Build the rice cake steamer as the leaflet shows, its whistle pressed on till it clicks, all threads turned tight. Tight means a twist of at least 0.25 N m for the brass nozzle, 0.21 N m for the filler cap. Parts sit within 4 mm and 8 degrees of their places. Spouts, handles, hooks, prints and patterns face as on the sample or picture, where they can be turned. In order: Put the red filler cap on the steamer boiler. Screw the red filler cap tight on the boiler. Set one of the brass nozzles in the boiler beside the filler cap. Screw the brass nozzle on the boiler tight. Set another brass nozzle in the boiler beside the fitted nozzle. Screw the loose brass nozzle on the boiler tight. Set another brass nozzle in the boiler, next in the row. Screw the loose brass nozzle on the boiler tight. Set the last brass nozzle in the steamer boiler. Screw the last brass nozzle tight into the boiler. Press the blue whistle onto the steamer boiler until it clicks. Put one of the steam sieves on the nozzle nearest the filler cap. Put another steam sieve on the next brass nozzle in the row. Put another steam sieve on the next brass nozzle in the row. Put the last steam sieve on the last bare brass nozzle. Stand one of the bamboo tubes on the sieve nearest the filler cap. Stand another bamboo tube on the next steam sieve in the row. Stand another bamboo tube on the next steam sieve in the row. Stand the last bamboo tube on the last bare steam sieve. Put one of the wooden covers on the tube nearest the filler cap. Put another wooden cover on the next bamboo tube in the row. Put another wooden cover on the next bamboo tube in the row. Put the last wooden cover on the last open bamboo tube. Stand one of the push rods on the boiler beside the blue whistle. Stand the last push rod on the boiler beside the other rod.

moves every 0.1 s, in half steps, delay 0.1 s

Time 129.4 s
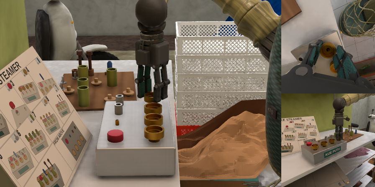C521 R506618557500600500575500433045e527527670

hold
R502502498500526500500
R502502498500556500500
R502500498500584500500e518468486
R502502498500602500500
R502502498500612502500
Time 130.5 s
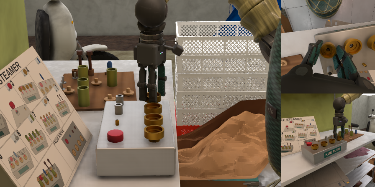C521 R506618557500600500437500423045e541505657

R502502498502618500500e551436437
R502502498502618502500
R502502498502618500500
R502502498502616500500e554438414
R502502498502618500500
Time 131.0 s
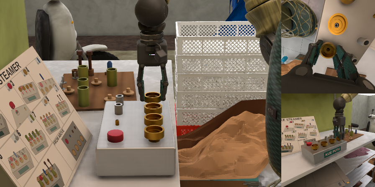C521 R506618557500600499402500522045e556488638

R502502498502616500500
R502502498502618500500e558456395
R502502498502616500500
R502502498502616500500
R502502498502616500500
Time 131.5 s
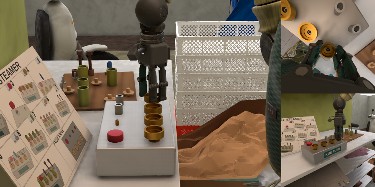C521 R506618557500600499474501597045e572476611

R502502498502612500500e548484393
R502502498502606500500e539492409
R500502498502604500500e523498442
R500500498502602500500e508500478
R500500500502592500500e499500496
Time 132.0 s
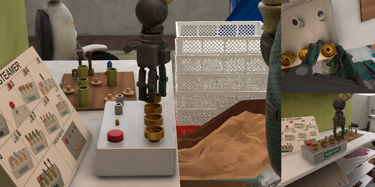C521 R506618557499600499569501573045e581474594

R500500500502566500500e498500498
R502500498502538500510e498500498
R502500498502518498507
hold
hold
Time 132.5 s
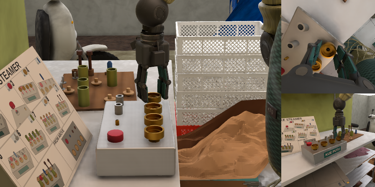C521 R507618556500600500593500536052e581474594

R500500500500492500500
R500500500500470500500
R500502500500442500500
R500502500500414500500
R500502500498396500500e451518600
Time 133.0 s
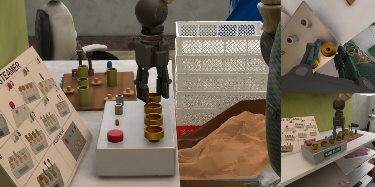C521 R507619556500600500578500563052e576475604

R500502500498392500500
R500502500500390500500e441532604
R500500498500390500500
R500502500500390498500
R500502500500390498500e438550590
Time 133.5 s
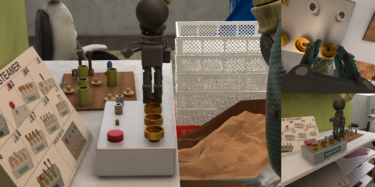C521 R507619556500600500487500599052e560484631

R500502500500390500500
R500502500500390500500e443558581
R502502498500390500500
R500502498500390498500e444564568
R500502500500390498500
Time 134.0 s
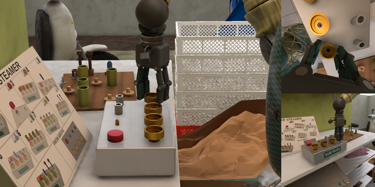C521 R507620557500600500408500539052e545499651

R500502500500390500500e452564555
R500502498500392500500
R500502498500392498500
R502502498500398498500e464554536
R502502500500428500500
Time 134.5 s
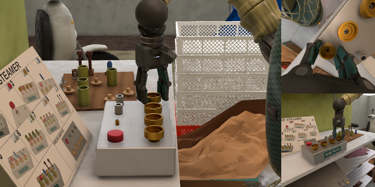C521 R506620556500600500419500442052e534515663

R500500500500460500485
R502498498500484500500
R500500500500496500500
R500500498
hold
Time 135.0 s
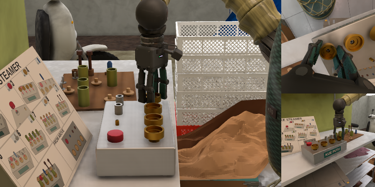C521 R507620557500600500438500422045e532518665

hold
R500500498500526500500
R502502498500556500500e514476487
R502502498500584500500
R502502498500602500500
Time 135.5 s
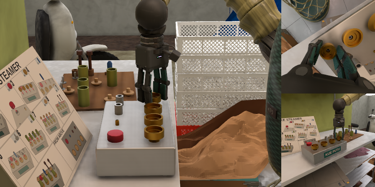C521 R506620557500600500414500449045e535513662

R502502498500612502500e538442458
R502502498500614502500
R502502498500612502500
R502502498500614502500e552436435
R502502498502612502500
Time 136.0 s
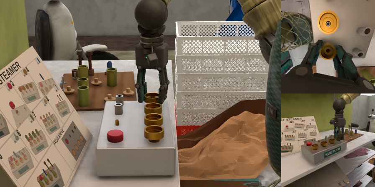C521 R506620557500600499419501558045e547497649

R502502498502614500500
R502502498502612500500e556440413
R502502498502614502500
R502502498502612502500e558452403
R504502497502614500500
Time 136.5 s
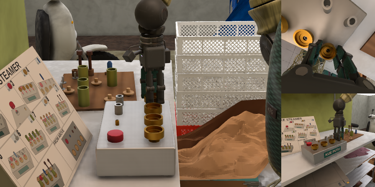C521 R506620557500600499500501600045e562482626

R502502498502612500500
R502502498502612500500e555470389
R502502498504612501500e553476389
R502500498504608499500
R502500498502580500500
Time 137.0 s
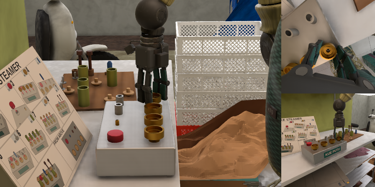C521 R506620557500600499586501551045e576475600

R502500498502548500510
R502500498502520500507
R502500498502506500500
R500500500
R500500502500496500500
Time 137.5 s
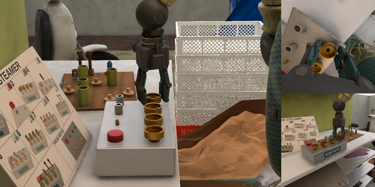C521 R507620556500600500595500531052e580474593

R500500500500474500500
R500500500500448500500
R500500500500420500500e460508577
R500500500500400498500
R500500500500392498500
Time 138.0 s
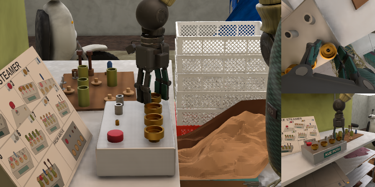C521 R507620556500600500564500577052e572476608

R500500500500390500500e447530600
R502500498500390500500
R500500500500390500500
R500500500500390498500e442548595
R500500498500392498500
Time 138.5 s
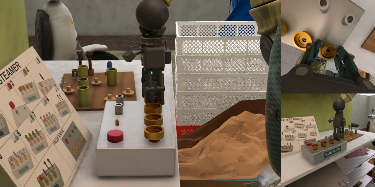C521 R507620556500600500457500590052e557486634

R500500498498392500500e442558585
R500500498498390500500
R500500500500390500500
R500500500500390500500e449564561
R502500498500392498500
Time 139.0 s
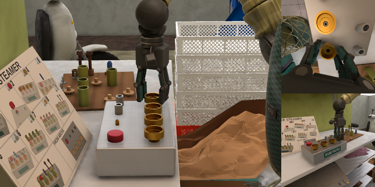C521 R507620556499600500402499519052e543502654

R500502500500390498500e455564550
R500500500500390500500
R502500498500396500500e464556536
R502500498500422500500
R500502500500454500485
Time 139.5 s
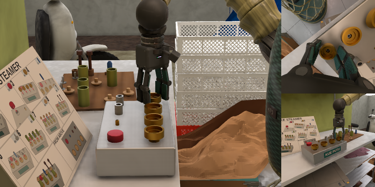C521 R506620557500600500429500430052e533516664

R500500500500480500500
R502498498500494500500
R500498498
hold
hold
R500500498500526500500
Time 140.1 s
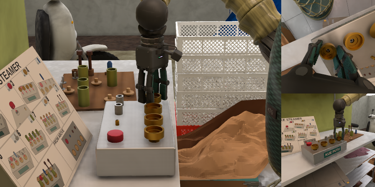C521 R507620557500600500433500426045e532518665

R502500498500554500500e513476485
R502502498500582500500
R502502498500602500500e532448465
R502502498500610500500
R502502498500612500500e543440451
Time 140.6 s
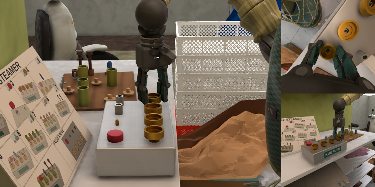C521 R507621557500600500402500482045e539506658

R502502498502612500500
R502502498502612500500e547438438
R502502498502612502500
R502502498502612502500e554440422
R502502498502610500500
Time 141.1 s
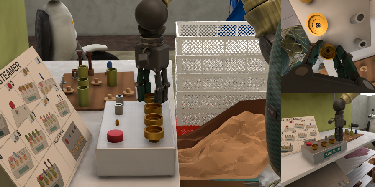C521 R506621557500600500443500582045e552491641

R502502498502612500500
R504502497502612502500e560446400
R504502497502612502500
R502502500502610500500
R502502500502612500500e556470393
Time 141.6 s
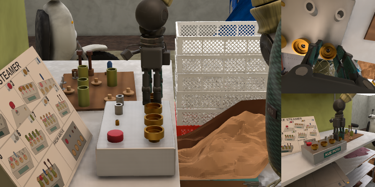C521 R506621557500600499531501595045e567478617

R502500500502612500500
R502500500502606500500e551482396
R502500498504578501500e535490422
R502500498504546501510
R502500500502522500506
